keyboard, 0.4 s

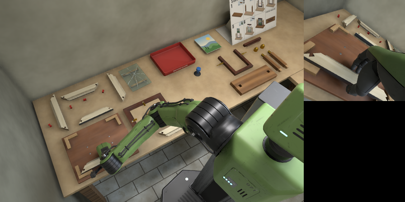R -218 1067 363, -2 100 2, -46 -2 89, 40, tips 15 19 124, 23 75 125, 6 74 126, -10 40 63. Base. Camera 1922, 1 84 54, 100 -1 0

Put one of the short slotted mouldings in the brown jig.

> r15 s1 i1 z2 thumb 0 -2 0 index 1 1 0 middle 0 1 0 ring 0 0 1
